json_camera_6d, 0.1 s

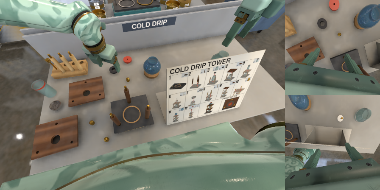R 316 -196 375, 3 51 86, 85 -47 25, 80. L -150 -128 497, 6 33 94, 93 32 -17, 80. Base. Camera 1294, 0 -46 -89
{"right": {"position": [0.316, -0.196, 0.375], "rotation": [-0.532, -0.719, 0.446, 0.846, -0.470, 0.251], "gripper": 0.080}, "left": {"position": [-0.150, -0.128, 0.497], "rotation": [0.352, -0.891, 0.287, 0.934, 0.316, -0.166], "gripper": 0.080}, "base": [0.000, 0.000, 0.000]}

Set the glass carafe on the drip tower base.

{"right": {"position": [0.355, -0.216, 0.420], "rotation": [-0.718, -0.568, 0.402, 0.692, -0.641, 0.332], "gripper": 0.080}, "left": {"position": [-0.165, -0.157, 0.551], "rotation": [0.274, -0.938, 0.210, 0.959, 0.252, -0.129], "gripper": 0.080}, "base": [0.000, 0.000, 0.000]}
